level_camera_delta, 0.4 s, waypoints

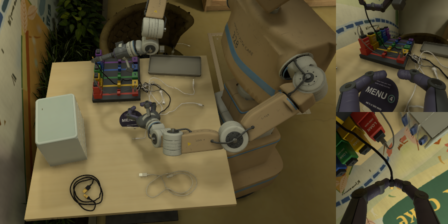R -278 923 894, -94 33 -6, -17 -62 -77, 4, tips 0 -11 145, 0 9 146. L -113 1049 765, -46 31 84, 88 0 48, 19, tips 0 18 130, 0 -17 131. Base. Camera 1124, 1 82 57, 100 -1 0

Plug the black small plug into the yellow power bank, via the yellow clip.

R496509503432523497496t500535477i500450454 L500500500500500500499t500500500i500500500 B500500500
